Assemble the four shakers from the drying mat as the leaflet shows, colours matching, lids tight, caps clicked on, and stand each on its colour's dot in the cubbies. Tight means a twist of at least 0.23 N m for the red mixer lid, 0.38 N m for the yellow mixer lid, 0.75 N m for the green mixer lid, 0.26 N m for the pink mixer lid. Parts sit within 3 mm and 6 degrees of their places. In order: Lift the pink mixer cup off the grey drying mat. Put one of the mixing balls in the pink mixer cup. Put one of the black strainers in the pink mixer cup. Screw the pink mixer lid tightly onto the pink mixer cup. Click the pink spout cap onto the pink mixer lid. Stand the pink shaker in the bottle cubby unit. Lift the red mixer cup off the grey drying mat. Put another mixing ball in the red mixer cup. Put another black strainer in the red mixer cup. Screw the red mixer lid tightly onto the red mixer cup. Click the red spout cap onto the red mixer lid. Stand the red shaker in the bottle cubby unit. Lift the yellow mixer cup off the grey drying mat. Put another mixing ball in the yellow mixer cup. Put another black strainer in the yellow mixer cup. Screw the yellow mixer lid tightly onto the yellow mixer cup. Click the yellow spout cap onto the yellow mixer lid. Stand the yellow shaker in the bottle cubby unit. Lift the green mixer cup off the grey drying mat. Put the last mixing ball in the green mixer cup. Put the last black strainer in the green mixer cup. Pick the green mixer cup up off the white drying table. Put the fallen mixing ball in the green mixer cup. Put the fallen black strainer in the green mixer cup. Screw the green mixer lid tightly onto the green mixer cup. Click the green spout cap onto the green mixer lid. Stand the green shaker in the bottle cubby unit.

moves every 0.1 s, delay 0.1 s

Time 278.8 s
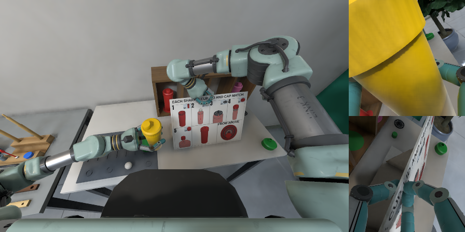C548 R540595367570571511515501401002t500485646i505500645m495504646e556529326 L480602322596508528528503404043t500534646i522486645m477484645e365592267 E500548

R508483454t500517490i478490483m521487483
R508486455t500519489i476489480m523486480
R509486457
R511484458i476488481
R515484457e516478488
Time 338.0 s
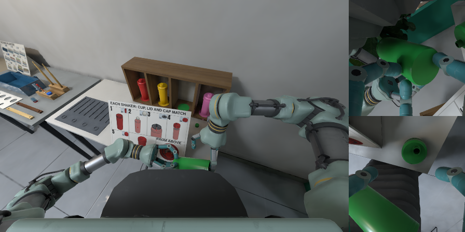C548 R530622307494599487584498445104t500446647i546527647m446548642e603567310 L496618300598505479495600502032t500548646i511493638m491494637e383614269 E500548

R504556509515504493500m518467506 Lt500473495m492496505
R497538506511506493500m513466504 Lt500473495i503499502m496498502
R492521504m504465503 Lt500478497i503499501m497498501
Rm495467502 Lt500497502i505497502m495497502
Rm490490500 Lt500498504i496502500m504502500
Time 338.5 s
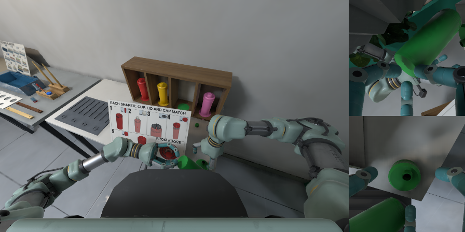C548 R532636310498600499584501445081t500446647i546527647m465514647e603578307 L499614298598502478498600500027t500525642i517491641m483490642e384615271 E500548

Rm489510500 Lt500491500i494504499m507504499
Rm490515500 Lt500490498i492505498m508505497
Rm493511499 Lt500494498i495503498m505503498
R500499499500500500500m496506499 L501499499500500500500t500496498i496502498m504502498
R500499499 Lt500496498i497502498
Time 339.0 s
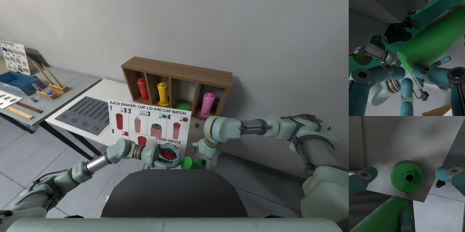C548 R532636310500600500582500443091t500446647i546527647m455525647e601577308 L499614298598500478500600499010t500517642i510495640m490494640e385616270 E500548

Lt500496497i497502498m503502498
Lt500495498i497501499
Lt500497499i500499500m500501500
Lt500499499i502498501m498499501
Lt500501499i504497502m497497502
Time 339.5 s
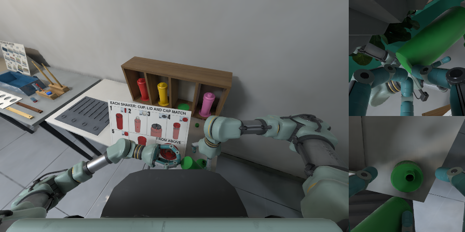C548 R532636311500600500582500443091t500446647i546527647m454528647e601577308 L500615298598500478499600499007t500517643i507496638m492496639e385616270 E500548

L500498499t500508505i513493508m488493508
Rm497499500
Lt500505504
Rm499500500 Li503498502
Rm501500500
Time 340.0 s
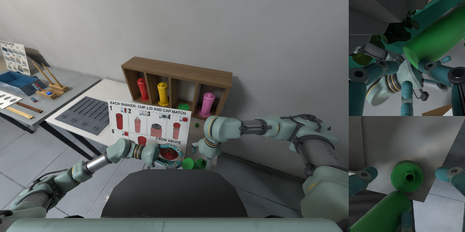C548 R532636310500600499582500443092t500446647i546527647m452527647e601577308 L500614298598500478500600499031t500527648i520489646m481489646e385616270 E500548

Lt500498499
Lt500497499
Lt500497499
Lt500496499
Lt500496498
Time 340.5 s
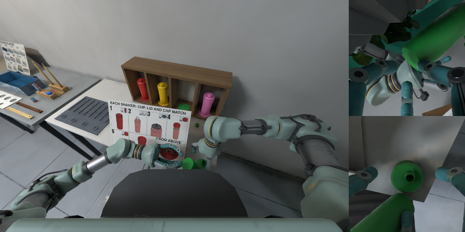C548 R532636310500600500582500443092t500446647i546527647m453527647e601577308 L500614298598500478500600499032t500526648i520488647m480489647e385616270 E500548

Lt500496498
Lt500496498
hold
hold
R502494503500499500500m499500500 L502493502500499500500t500496498
R505488509500498500500 L505488507
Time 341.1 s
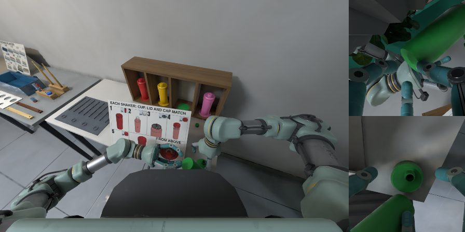C548 R532636311500600499582500443092t500446647i546527647m454527647e602577308 L500614299598500478499600499031t500524647i520488647m480489647e385615270 E500548

R509482520500497500500 L511481516500497500500t500496498
R513478530500495500500 L516478525501495500500
R517479540500494501500 L521479532501493500500t500496499
R520482544500493501500 L523482536500493499500
R519487542500494500500 L522487534500493499500
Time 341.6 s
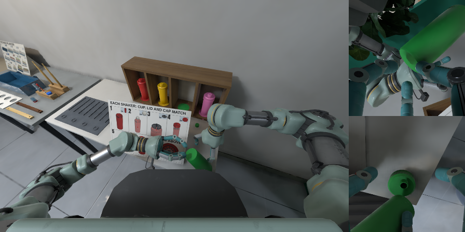C548 R537629322500600499586500449092t500446647i546527647m454527647e605571307 L506607308599501484499600500030t500523646i520488647m480489647e389614279 E500548

R516492536501495500500m498499500 L519491530500494499500
R511495526501496500500 L514495521
R507497517501497500500 L509497514500497500500
Lt500497499
hold
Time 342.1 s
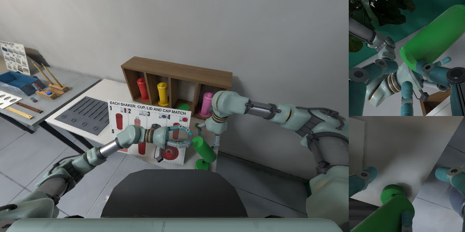C548 R541627333499600499589500454092t500446647i546527647m454527647e606570306 L511606317599501489499600499030t500522647i520488647m480489647e394615284 E500548

hold
Rm498500500
Lt500498499
hold
hold
hold
R498499499 L499498499
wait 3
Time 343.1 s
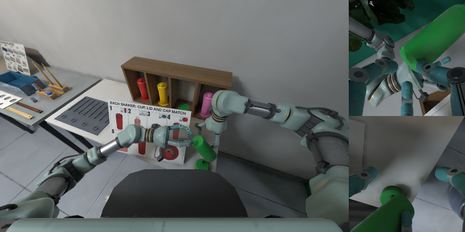C548 R541627334500600500589500454092t500446647i546527647m453527647e606570306 L511605318599501490499600499030t500523647i520488647m480489647e394614284 E500548

Rm498501500
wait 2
R511489508501500501500
R522477517502501502500
R526458517503502505500
R521443509505503508500m501500500
R511433497506503510500
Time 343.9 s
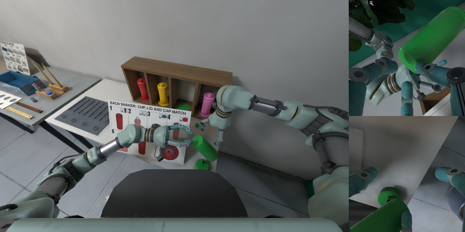C548 R547620338497600501588503453093t500446647i546527647m452528647e612564303 L511605318600501490499600499029t500522646i520488647m480489647e395614284 E500548

R504429488506503510500 Lt500499499
R499428483506503510500
R496430481505503510500
R496438483505503509500
R496449485503502508500
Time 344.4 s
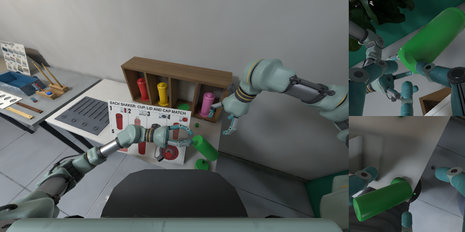C548 R548595335485598510585518451092t500446647i546527647m453527647e618552298 L511605318600501490499600499030t500523646i520488647m480489647e394615284 E500548

R497467489502501505500
R498482494 Lt500499500
hold
hold
hold
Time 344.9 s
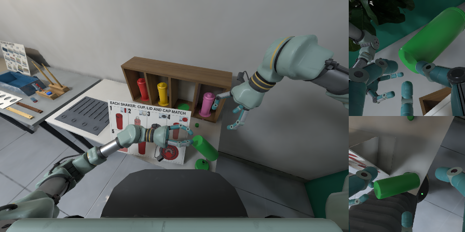C548 R547582331478597513583526450092t500446647i546527647m453527647e620546295 L511605318600501490499600499030t500523646i520488647m480489647e394615285 E500548

Rt500496500i505503500m497502500 L501496497514498500500
Rt500490500i509505500m492505500 L503493494529497500500e501502497
Rm492504500 L505490492544495500500e502504496
R498498499i505503500 L506488491552495501500
R493496499498501498500 L506488491556496502500
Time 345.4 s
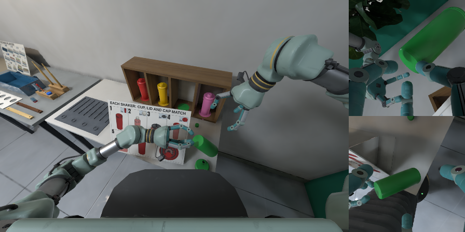C548 R547582331478597513583526450110t500437647i554531647m446531647e620546295 L512604317600503494499596529030t500523647i520488647m480489647e395616283 E500548

R487494500496502496500 L506487491557496504500
R487494500 L506487491557497505500
L506487491557498506500
L506488491556499507500
R499498499 L506488491554499507500t500499500e510506500
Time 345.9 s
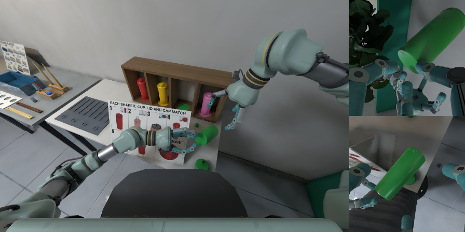C548 R544581331481598510583521448112t500436647i555532647m445532647e617542299 L515600314599510504492548588030t500523646i520488647m480489647e397617283 E500548

L506489492548500507500e510506501
L505491493539500506500e508505501
L502494495525500504500
L501496497513500502500
hold
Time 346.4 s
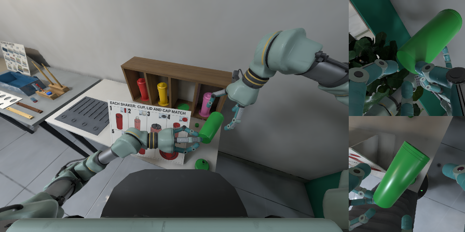C548 R544581331481598510583521448112t500436647i555532647m445532647e616542299 L516597312598514510490494599029t500522646i520488647m480489647e399619283 E500548

Lt500501500
hold
hold
R499511495499504500500 Lt500501500
R499524493499507500500
R497535493499508500500
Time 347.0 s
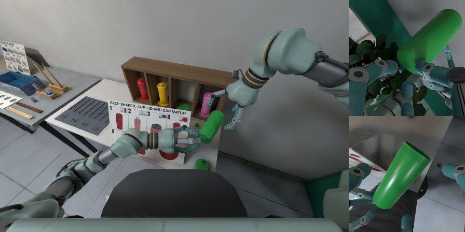C548 R544581331481598510582521447112t500436647i555532647m445532647e616543299 L517597312598514511490490599030t500523646i520488647m480489647e400619283 E500548

R496538495499507501500
R495534498
R495528500
R496519500
R497512500
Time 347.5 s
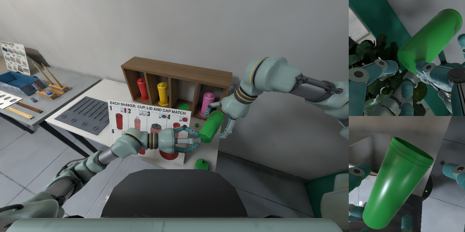C548 R542596330481598510577521440112t500436647i555532647m445532647e617553299 L517597312598514511490491599030t500523646i520488647m480489647e399619283 E500548

R498506499 Lt500500501
hold
hold
R499499499
hold
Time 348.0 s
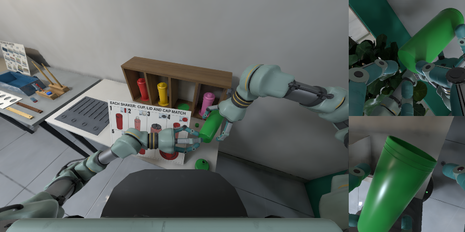C548 R542599330481598510577521440112t500436647i555532647m445532647e617554299 L517597312598514511490491599030t500523647i520488647m480489647e400619283 E500548

hold
Rt500510500i493496500m507496500 Lt500500499
Rt500514500i490494500m510494500
Ri490494500m510494500
Ri490494500m510494500
Ri490494500m510494500
Rt500494500i490494500m510494500
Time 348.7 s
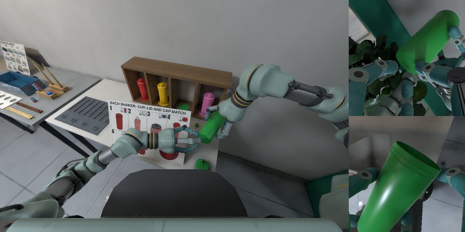C548 R542599330481598510577521440084t500449647i543525647m457524647e617554299 L517597312598514511490491599029t500522646i520488647m480489647e400619283 E500548

Rt500491500i490494500m510494500 Lt500501501
Rt500504500i495497499m506497499
Rt500519498i486492495m515492495 Lt500501500
Rt500529495i477487490m524487490
Rt500527495i477485490m524485490
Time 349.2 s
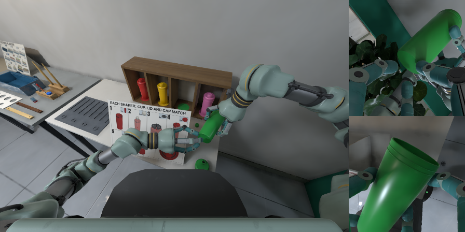C548 R542599330481598510577521440062t500449646i527520644m474519644e617554299 L517597312598514511490491599030t500524647i520488647m480489647e400619283 E500548

Rt500529494i481483492m518484492
Ri491483495m509484495
Rt500528494i497483497m505483496
Ri498482496m503482496 Lt500499500
hold
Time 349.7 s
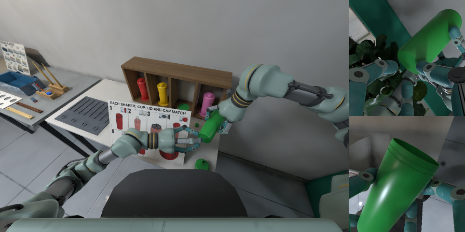C548 R542599330481598510577521440052t500449646i517518643m483518643e617554299 L517597312598514511490491599030t500524646i520488647m480489647e400619283 E500548

hold
R499498501501497499500i498481496m502481496 L499499498500503500500
R499498502501495499500 L499498498499506501500
R499497505502492499500i500481496m501481496 L499498499499510501500t500499500
R499497506502490499500 L500498499498512501500
R499497506502489499500i501481496m500480496 L500498499498513501500
